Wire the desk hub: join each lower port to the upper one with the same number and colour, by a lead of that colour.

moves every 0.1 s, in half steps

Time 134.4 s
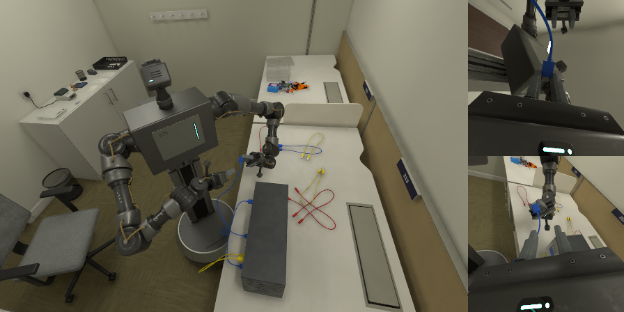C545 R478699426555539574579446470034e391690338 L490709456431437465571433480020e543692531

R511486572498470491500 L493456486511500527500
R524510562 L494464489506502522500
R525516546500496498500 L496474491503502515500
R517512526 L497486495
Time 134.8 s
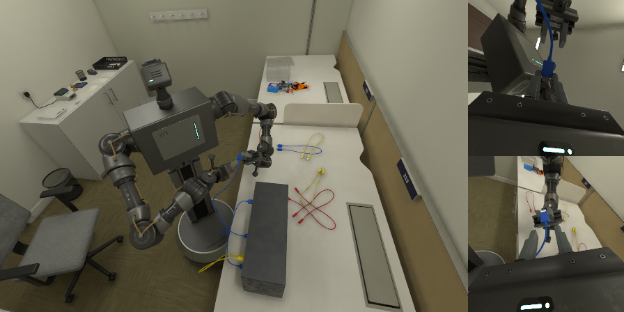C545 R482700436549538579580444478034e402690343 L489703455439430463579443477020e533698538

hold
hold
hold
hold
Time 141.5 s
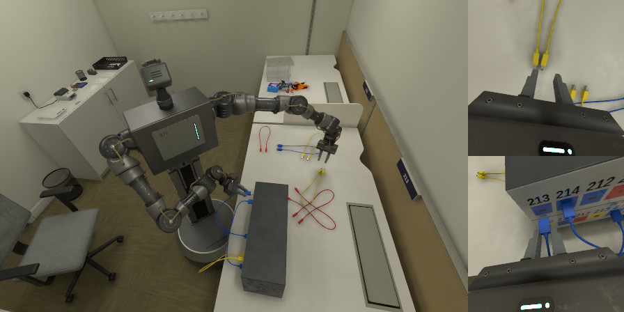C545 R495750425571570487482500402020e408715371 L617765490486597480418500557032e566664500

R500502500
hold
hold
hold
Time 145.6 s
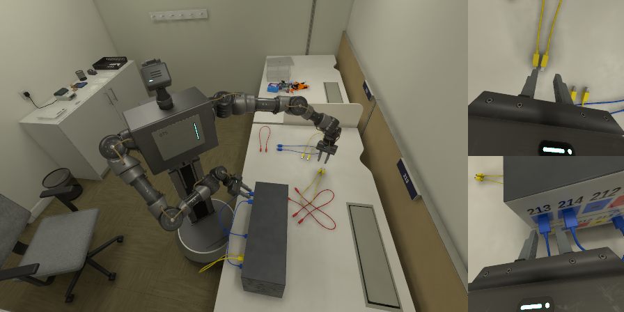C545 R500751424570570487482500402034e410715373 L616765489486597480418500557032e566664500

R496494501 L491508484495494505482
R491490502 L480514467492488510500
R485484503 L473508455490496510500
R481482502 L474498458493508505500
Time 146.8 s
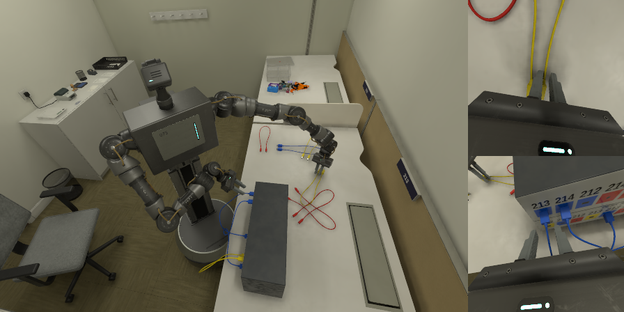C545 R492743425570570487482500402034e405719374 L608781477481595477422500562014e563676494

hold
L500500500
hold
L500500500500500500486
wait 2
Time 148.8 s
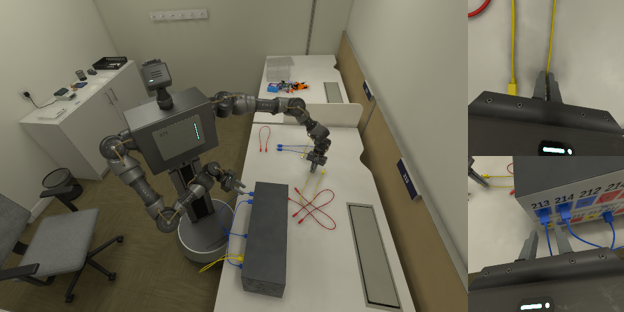C545 R492743425570570487482500402034e405719374 L602781482482596477422500562004e564669504

hold
hold
hold
L500500500500500500526
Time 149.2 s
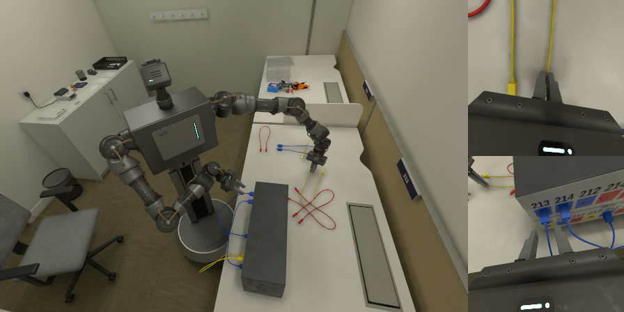C545 R492743425570570487482500402034e405719374 L601781482482596477422500562004e564669504

hold
hold
hold
hold
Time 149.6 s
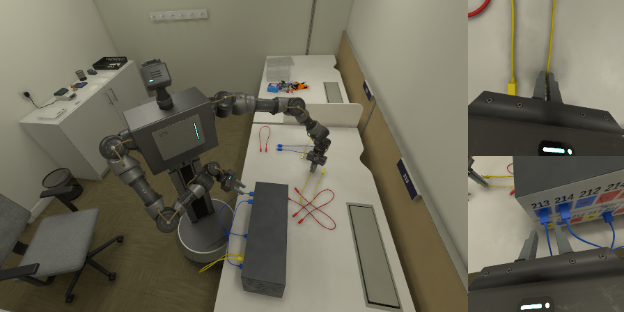C545 R492743425570570487482500402034e405719374 L601781483482596477422501562004e564668504

hold
hold
hold
L500496500
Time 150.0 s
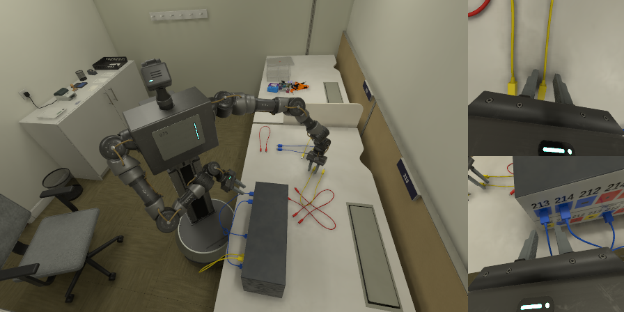C545 R492743425570570487482500402034e405719374 L601781483482596477422500562030e564668504

L505476505
L508454510502496500500
L512442513503482503500
L510446512505466505500
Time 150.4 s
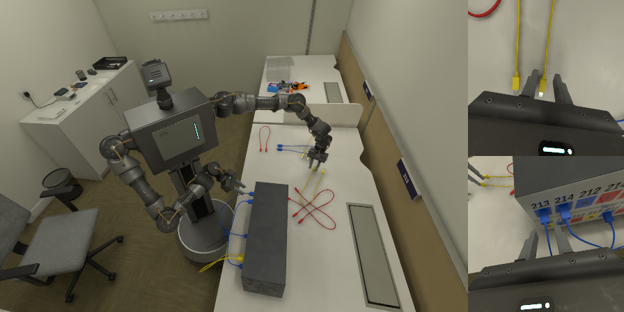C545 R492743425570570487482500402034e405719374 L603775484483596477421500561030e564663507

L506460509509448508500
L503476507510438508500
L502488502512430511500
R500500500 L502490502512430511500
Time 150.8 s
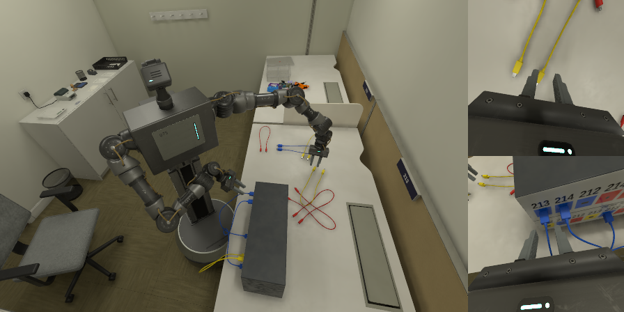C545 R492743425570570487482500402034e405719374 L604768485486596477405493530030e564659512

L503490503510428510500
L501490504510430510500
L503490507508430512500
L503488507508430512500
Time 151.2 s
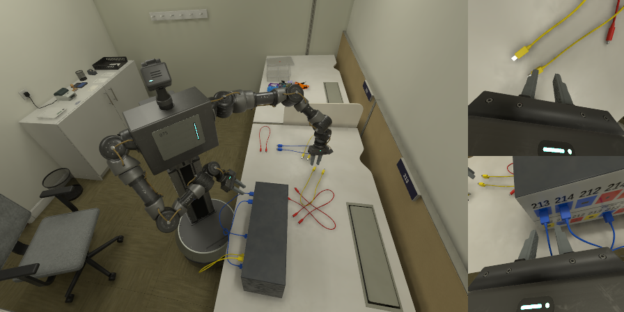C545 R492743425570570487482500402034e405719374 L604766486490597478404485477030e563658516

L505488505508430512500
L505488505508428512500
L505486507507428514500
L507486508507430514500
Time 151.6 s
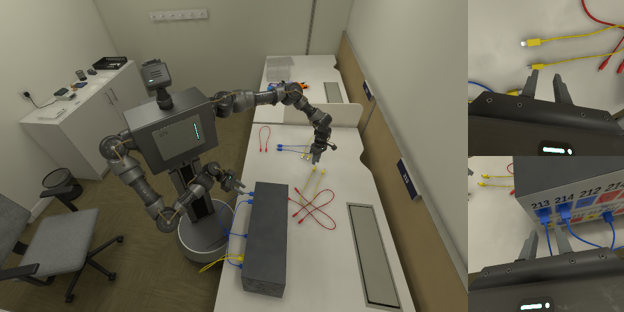C545 R492743425570570487482500402034e405719374 L605764487492597479427480435030e562657518

L506486509507430514500
L508484510507430514500
L508482510507430514500
L508482510507430514500
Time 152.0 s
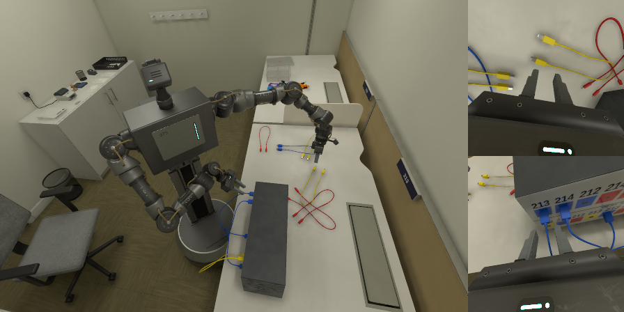C545 R492743425570570487482500402034e405719374 L607761489493598480466478408030e562657519

L508482512509430514500
L510482512509430516500
L510482512509430516500
L512482511509430516500
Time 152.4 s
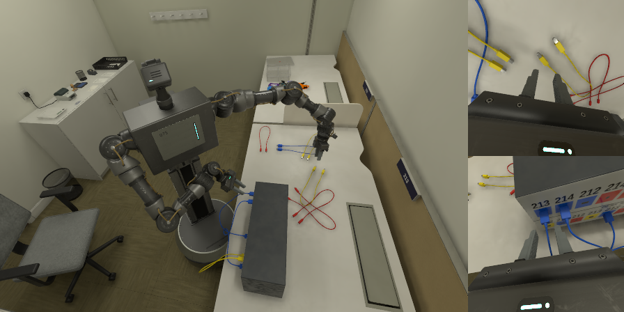C545 R492743425570570487482500402034e405719374 L609758492492598482513483402030e562657518

L510482510509430516500
L510484510509430516500
L508486510509430516500
L506494509511434515500e509502477
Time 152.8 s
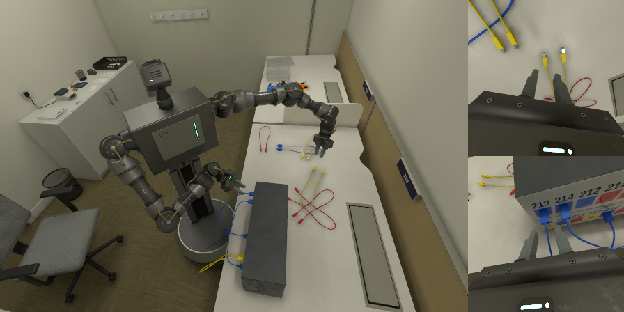C545 R492743425570570487482500402034e405719374 L611755494490598483558492419030e563658515

L501514504510448512500e510512473
L499536496506462509500
L493552494503480505500
L493552492
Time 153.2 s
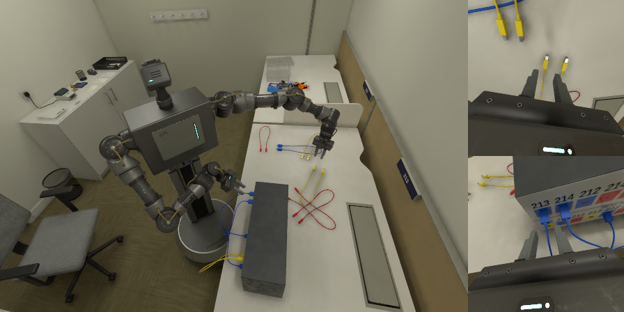C545 R492743425570570487482500402034e405719374 L611760494487598484578500438030e564662510

L495534495
hold
L498500500500500500500
hold
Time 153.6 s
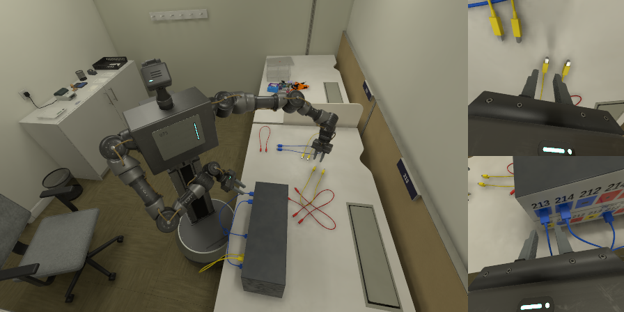C545 R492743425570570487482500402034e405719374 L610764493487598484579500438030e564664509

hold
L498514498512498492500
L495530493524496483500
L492548488532494474500
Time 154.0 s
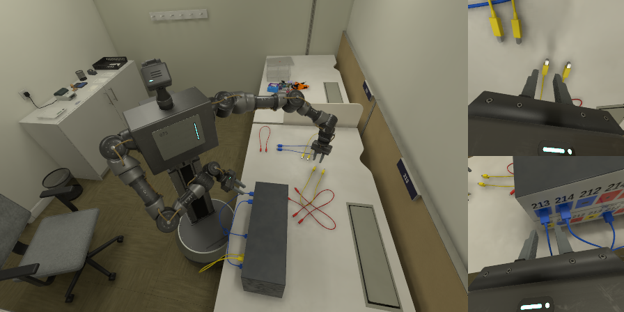C545 R492743425570570487482500402034e405719374 L610767493492599491579501439030e563664510

L494558489532492472500
L495562493525494481500
L500556500
L502536502
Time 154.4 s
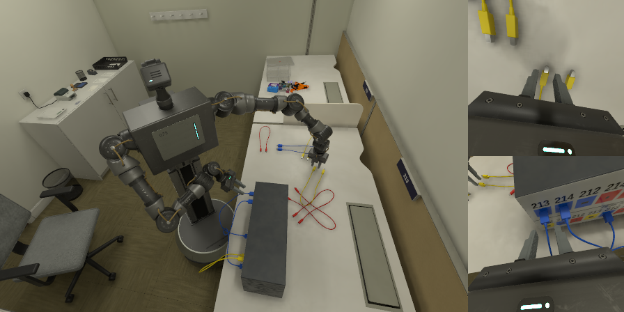C545 R492743425570570487482500402034e405719374 L609778491505600508582500442030e563669507

hold
L500500502500500498500
hold
hold
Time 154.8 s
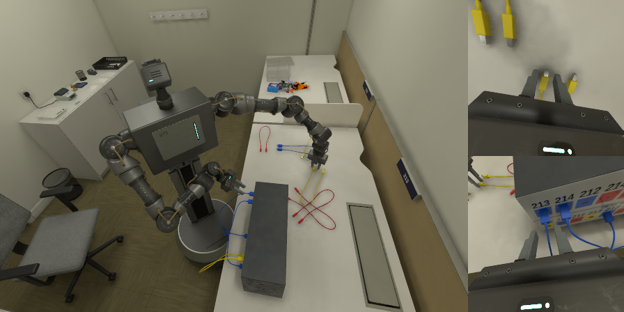C545 R492743425570570487482500402034e405719374 L609780492506600508582500442030e563670506

hold
L500500500500500500470
hold
hold
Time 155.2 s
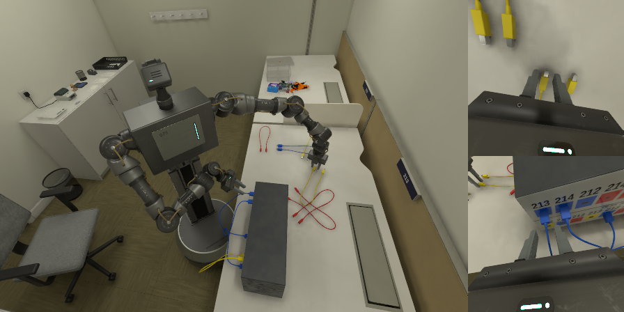C545 R492743425570570487482500402034e405719374 L609780491506600508582500442029e563670506

hold
hold
hold
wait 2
L500474500495502497500
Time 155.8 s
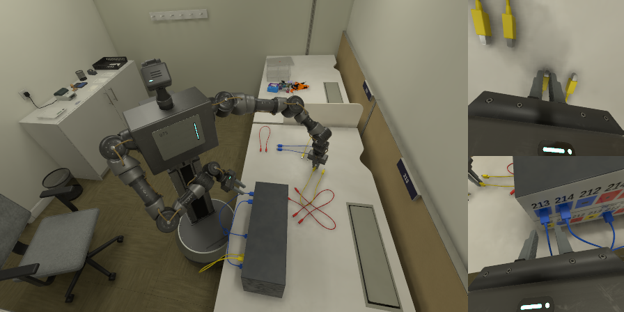C545 R492743425570570487482500402034e405719374 L609780492506600508582500442013e563670506

L500448498490506492500
L502418492486508491500
L499406484483512494500
L502400470479516493500
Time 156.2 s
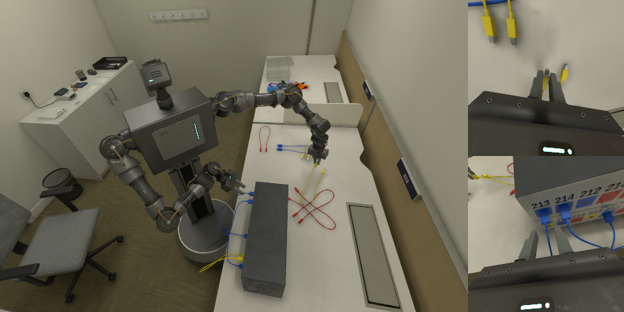C545 R492743426570570487482500402034e405719374 L609767490511599499578491439013e562660518

L499406459473522492500
L497410446470524489500
L494412440470522489500
L493412437471522490500
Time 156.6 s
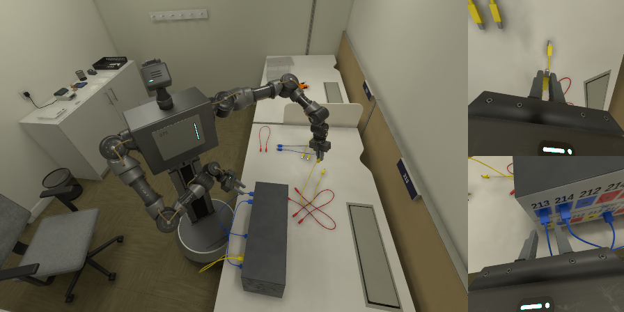C545 R492743425570570487482500402034e405719374 L609750481516597480568475431013e558650529

L493410435471522490500
L494408433474522488500
L494406431474524486500
L495404429477526485500
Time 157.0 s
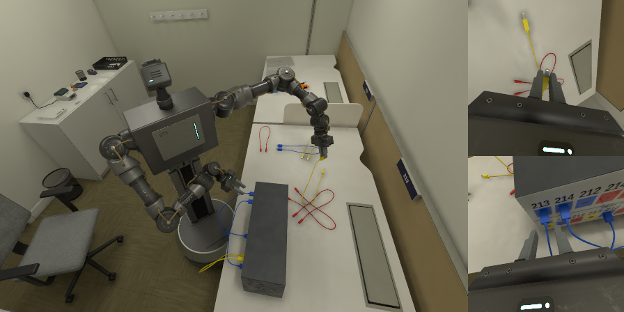C545 R492743425570570487482500402034e405719374 L608732468519590461555457428013e554644536

L495400429477528483500e490492520
L493398425477530481500
L491398425478530479500
L489394428480528477500
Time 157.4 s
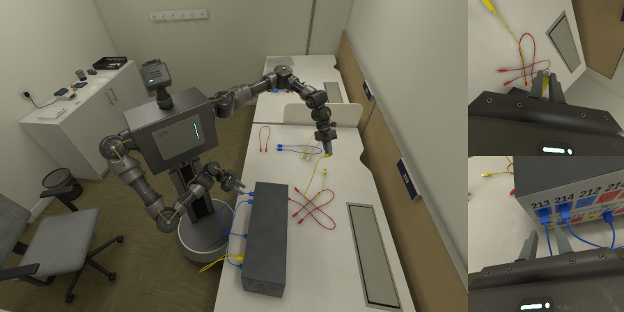C545 R492743425570570487482500402034e405719374 L607713454520581445534441427013e552642538

L488388430480526471500
L487382434479524465500
L484378441480520461500
L482368449481518455500
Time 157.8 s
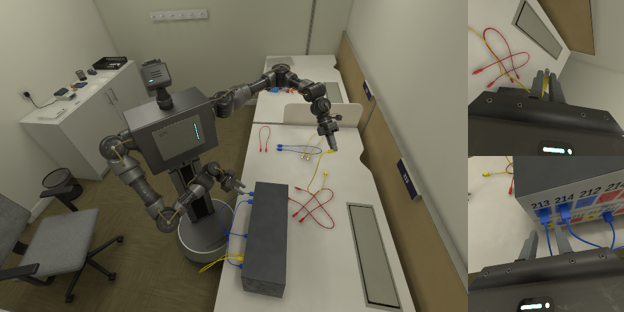C545 R492743425570570487482500402034e405719374 L605694443525570433511429431013e551641541

L479364457482514451500
L477362462482514449500e486500517
L476362466484514452500
L479362473486514452500
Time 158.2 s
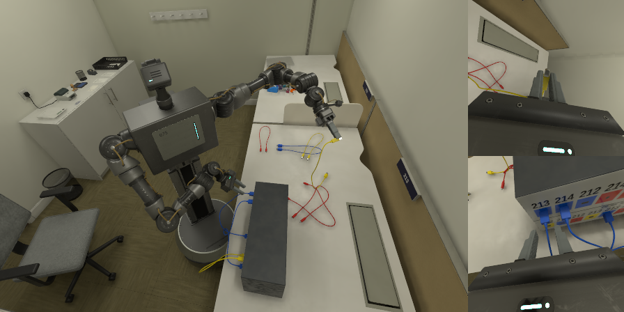C545 R492743425570570487482500402034e405719374 L600664434539548422477423441013e548640544

L480364477487516454500
L479366483489516457500
L480368488488516459500
L479366493490516459500
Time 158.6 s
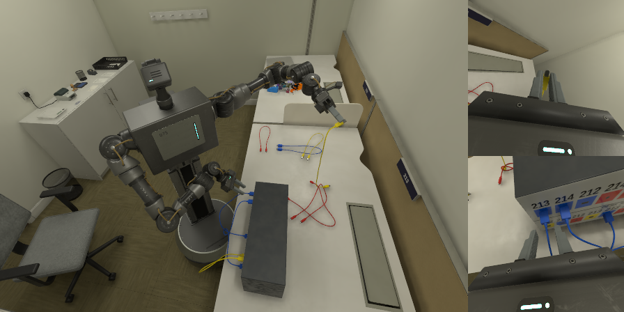C545 R492743425570570487482500402034e405719374 L597639431542530414449430450013e548639545

L478368495490516459500
L476366497493514458500
L474368497495512456500
L470370498497508454500
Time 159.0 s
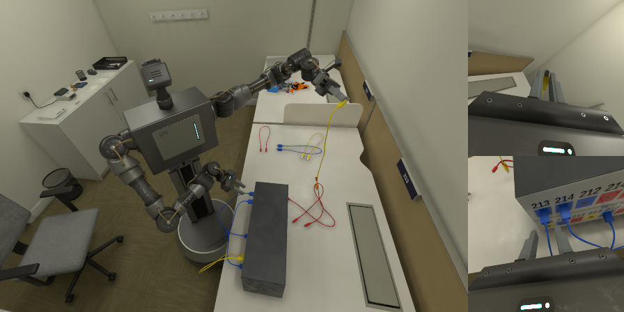C545 R492743425570570487482500402034e405719374 L592613430540515409427446459013e550639541

L470378498499506455500
L472398496501506457500
L475422495502504464500
L484456497503502478500
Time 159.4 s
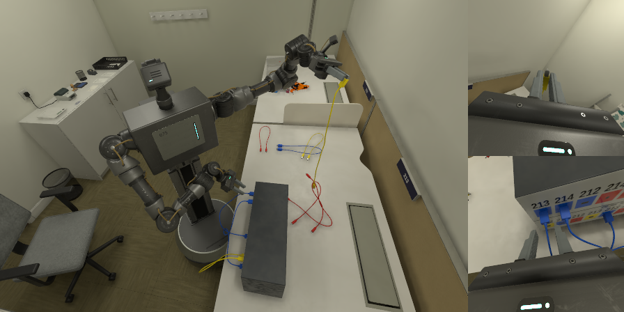C545 R492743425570570487482500402034e405719374 L587593429539504408413469462013e557639530

hold
hold
hold
hold
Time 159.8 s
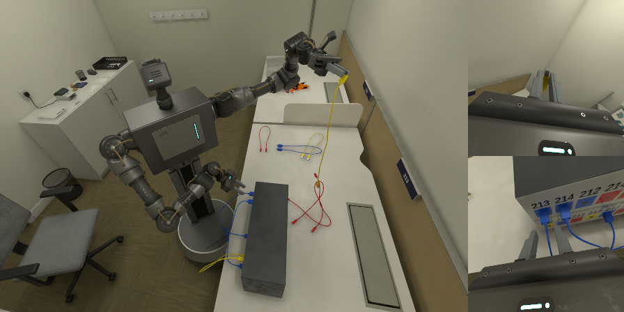C545 R492743425570570487482500402034e405719374 L586591429539503408412472462013e558639528

hold
hold
hold
hold
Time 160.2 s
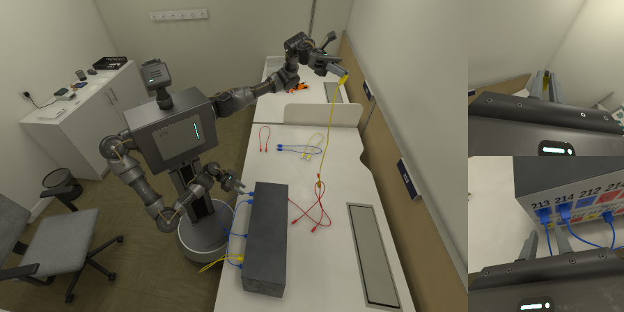C545 R492743425570570487482500402034e405719374 L586591429539503408412472462013e558639528

hold
hold
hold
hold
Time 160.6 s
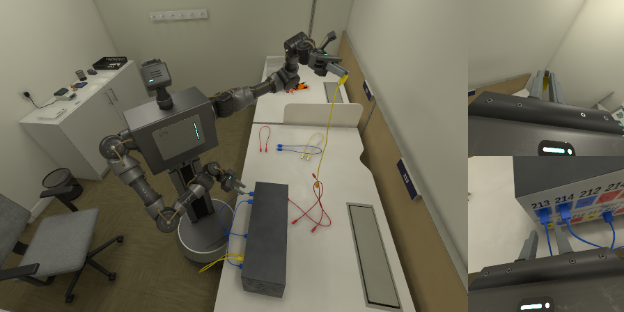C545 R492743425570570487482500402034e405719374 L586591429539503408412472462013e558639528

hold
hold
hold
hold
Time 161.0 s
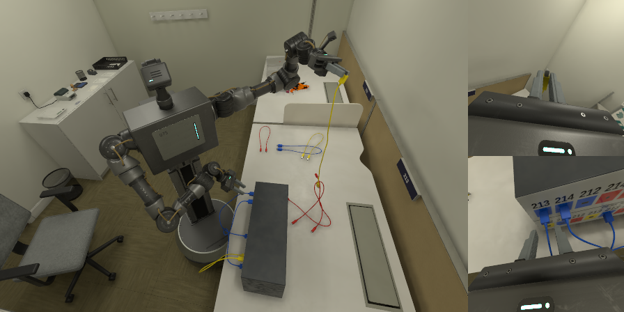C545 R492743425570570487482500402034e405719374 L586591429539503408412472462013e558639528

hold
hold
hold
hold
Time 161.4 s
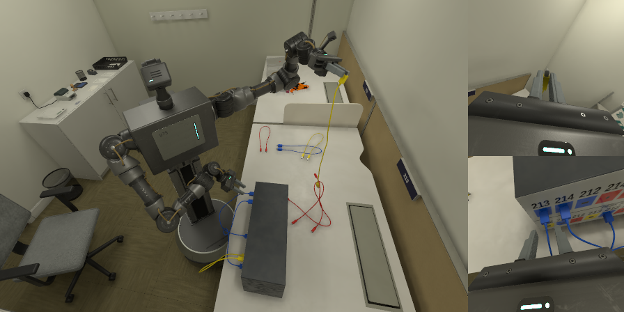C545 R492743425570570487482500402034e405719374 L586591429539503408412472462013e558639528

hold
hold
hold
L501518488
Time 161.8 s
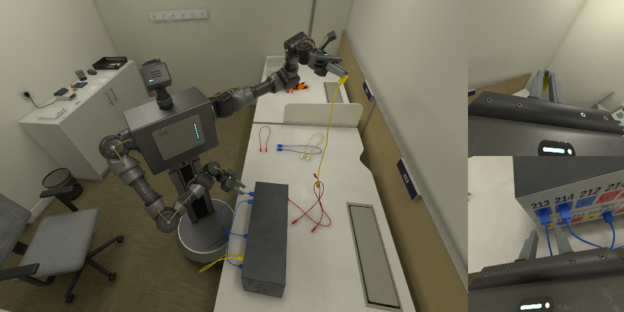C545 R492743425570570487482500402034e405719374 L586591429539503408412472462013e558639528

L503538476
L505556468
L505558466
L504558462
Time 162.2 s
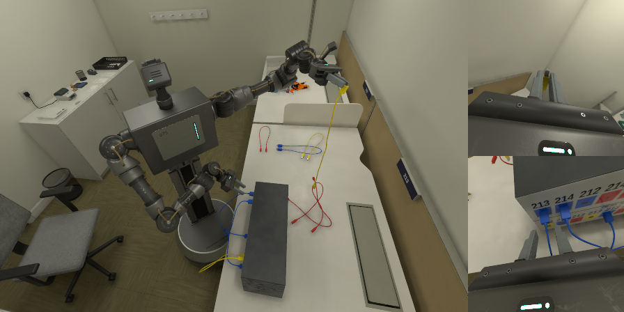C545 R492743425570570487482500402034e405719374 L587600424539503408412472462013e556639533

L505556456
L505548450
L506544444
L507536440
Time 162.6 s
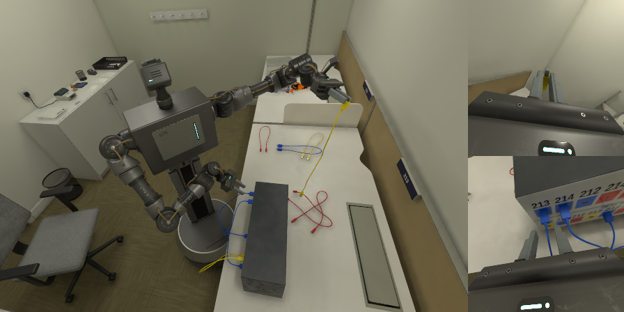C545 R492743425570570487482500402034e405719374 L588609416538503408412472462013e557640531

L507530438
L507528436
L507526436e521512447
Re500500498 L507524440e518510455
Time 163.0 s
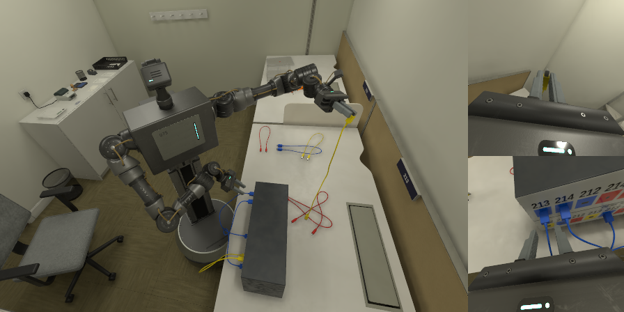C545 R492743425570570487482500402034e405719374 L590616403538503408412472462013e561643522

L505520450
L502512470
hold
hold
